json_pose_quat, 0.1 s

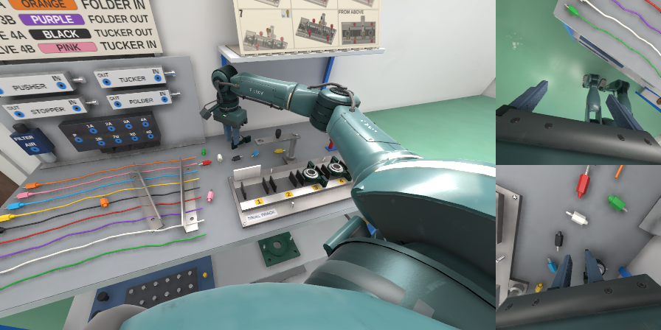R 572 -318 61, 2 -6 -100, 95 32 0, 25. L 316 325 188, 0 0 -100, 0 -100 0, 110. Base. Head -35 41. Camera 98 -49 412, 61 -44 -66, -58 -81 0
{"right": {"position": [0.572, -0.318, 0.061], "rotation": [0.023, 0.583, 0.812, -0.018], "gripper": 0.025}, "left": {"position": [0.316, 0.325, 0.188], "rotation": [0.001, 1.000, 0.000, -0.002], "gripper": 0.110}, "base": [0.000, 0.000, 0.000], "head": [-0.619, 0.720]}

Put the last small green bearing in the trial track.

{"right": {"position": [0.586, -0.326, 0.058], "rotation": [0.008, 0.646, 0.763, -0.007]}, "left": {"rotation": [0.001, 1.000, 0.000, -0.001]}}
